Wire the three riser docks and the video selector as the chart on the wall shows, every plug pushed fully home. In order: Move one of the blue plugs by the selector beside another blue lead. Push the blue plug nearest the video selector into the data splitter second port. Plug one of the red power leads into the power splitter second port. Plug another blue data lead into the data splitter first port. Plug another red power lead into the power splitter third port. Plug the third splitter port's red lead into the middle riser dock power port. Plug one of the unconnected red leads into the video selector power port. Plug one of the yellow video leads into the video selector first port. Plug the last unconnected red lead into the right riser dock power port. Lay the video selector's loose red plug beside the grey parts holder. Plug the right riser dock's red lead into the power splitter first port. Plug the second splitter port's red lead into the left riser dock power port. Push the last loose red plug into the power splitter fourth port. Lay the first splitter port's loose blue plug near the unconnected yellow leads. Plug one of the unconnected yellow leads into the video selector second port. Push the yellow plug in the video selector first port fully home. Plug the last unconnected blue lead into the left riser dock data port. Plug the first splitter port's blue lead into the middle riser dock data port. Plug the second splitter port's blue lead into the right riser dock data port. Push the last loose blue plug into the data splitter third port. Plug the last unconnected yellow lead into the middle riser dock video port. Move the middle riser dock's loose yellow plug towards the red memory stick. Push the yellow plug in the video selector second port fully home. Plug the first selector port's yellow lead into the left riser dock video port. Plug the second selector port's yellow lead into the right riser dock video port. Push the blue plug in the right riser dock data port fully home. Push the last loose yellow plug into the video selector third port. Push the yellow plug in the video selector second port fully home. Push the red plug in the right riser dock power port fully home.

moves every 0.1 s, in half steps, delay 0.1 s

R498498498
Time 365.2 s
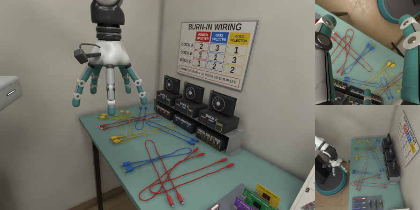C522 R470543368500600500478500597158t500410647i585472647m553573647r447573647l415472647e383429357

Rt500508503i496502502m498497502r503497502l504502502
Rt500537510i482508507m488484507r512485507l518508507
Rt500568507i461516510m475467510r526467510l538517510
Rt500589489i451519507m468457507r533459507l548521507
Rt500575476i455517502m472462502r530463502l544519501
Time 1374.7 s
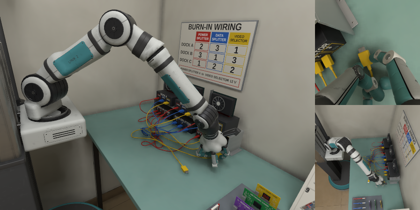C522 R571620413541586532432552448039t500528599i516497647m516522608r484522608l484497646e469499403

R487500517500480500500
R487500519500482500500
R489502533500490498500
R492506551
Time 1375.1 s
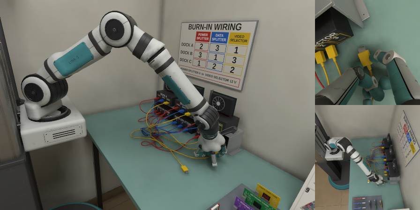C522 R569621417536586537440551439039t500528600i516497647m516522608r484522608l484497646e470499404

R496506550500506498500
R501502534500512500500
R501498518
hold
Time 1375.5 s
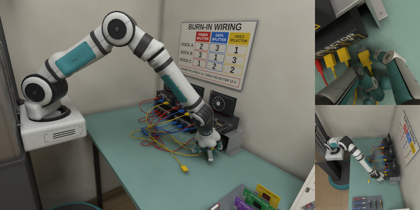C522 R569622426538586535437552442039t500528599i516497647m516522608r484522608l484497646e470499408

R498498500500502498500
hold
R498498500500500500500
hold
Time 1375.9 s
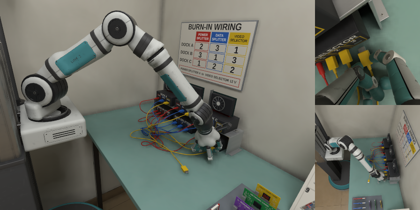C522 R569622427539585534437552442039t500528600i516497647m516522608r484522608l484497646e470499408

hold
R502496502500496506500
R508494505499492514500
R510496505499494510500
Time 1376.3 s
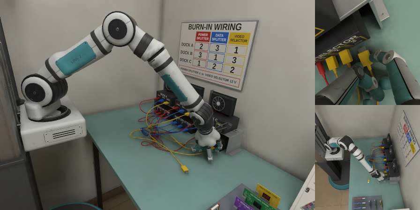C522 R569622427535587535436550441039t500528599i516497647m516522608r484522608l484497646e471501408

R506498506
hold
hold
hold
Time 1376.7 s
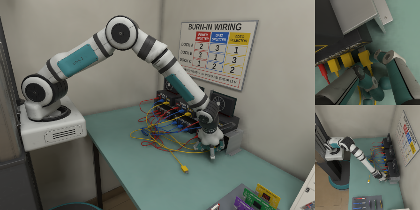C522 R571622428532588535436548440039t500528600i516497647m516522608r484522608l484497646e472502409

R500498500502498498500
hold
R500498502
R500496502500500498500
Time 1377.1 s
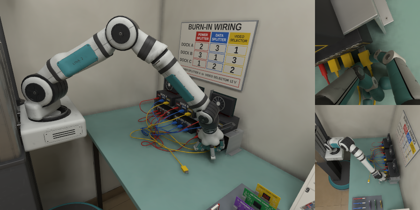C522 R571622428532587536437549440039t500528599i516497647m516522608r484522608l484497646e472502409

R500496502
R500498502
hold
R500498500
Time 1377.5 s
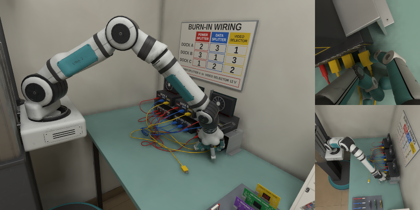C522 R572622428533587536437549439039t500528600i516498647m516522608r484522608l483497646e472502409

hold
R500498502
hold
R500498502
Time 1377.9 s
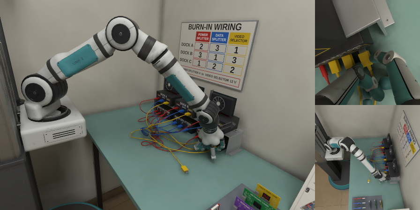C522 R572622429533587536437549439039t500528599i516498646m516522608r484522608l483498646e472502409

R502498502
hold
R500498502
R500498502
hold
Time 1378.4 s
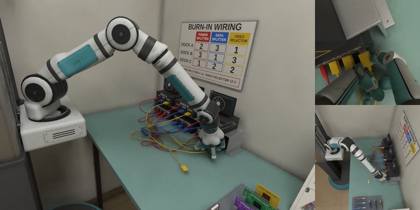C522 R572621429533587536437549439039t500528600i515499646m516522608r484522608l483499646e472502409

hold
R500498502502500498500
R502498504504500498500
R504498504504500496500
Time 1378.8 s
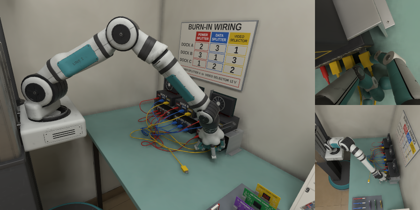C522 R572621429534586537438550440039t500528599i515500646m516522608r484522608l483499646e472503409

R504498504504500496500
R502498504504500496500
R502498504504500496500
R504498504504500496500
